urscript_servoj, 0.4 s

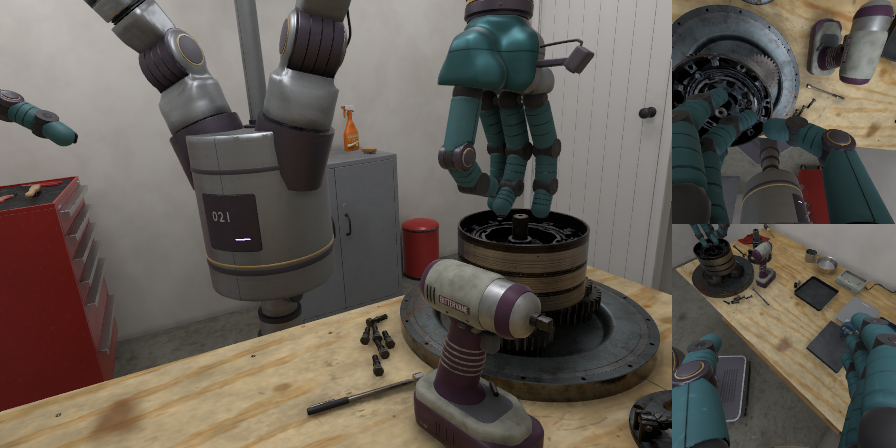R joints 2 28 -6 108 46 56 -37, 644 -19 1242, 4 80 -60, 100 -3 3, 202, tips 0 -119 232, 37 116 235, 0 116 235, -37 116 235. L joints 38 7 -14 124 -3 32 99, 375 581 1102, 15 -7 -99, 85 -51 16, 14, tips 0 -15 203, 37 -100 236, 0 -57 235, -37 -99 237. Torso joints 225. Camera 998 627 1265, -88 -37 -29, -37 93 -8
servoj([0.0330, 0.4880, -0.1007, 1.8884, 0.7957, 0.9706, -0.6503]) # right
rq_move(0) # right
set_thumb([0.000, -0.119, 0.232]) # right
set_index([0.037, 0.116, 0.235]) # right
set_middle([0.000, 0.116, 0.235]) # right
set_ring([-0.037, 0.116, 0.235]) # right
servoj([0.6593, 0.1142, -0.2401, 2.1702, -0.0516, 0.5520, 1.7225]) # left
rq_move(238) # left
set_thumb([0.000, -0.015, 0.203]) # left
set_index([0.037, -0.100, 0.236]) # left
set_middle([0.000, -0.057, 0.235]) # left
set_ring([-0.037, -0.099, 0.237]) # left
set_torso([0.225])

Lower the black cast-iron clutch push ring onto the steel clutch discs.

servoj([0.0321, 0.4889, -0.1004, 1.8880, 0.7955, 0.9696, -0.6493]) # right
servoj([0.5435, -0.0434, -0.2263, 2.2367, -0.4076, 0.6067, 2.1106]) # left
rq_move(92) # left
set_thumb([0.000, 0.081, 0.232]) # left
set_index([0.037, -0.082, 0.234]) # left
set_middle([0.000, -0.083, 0.234]) # left
set_ring([-0.037, -0.083, 0.235]) # left
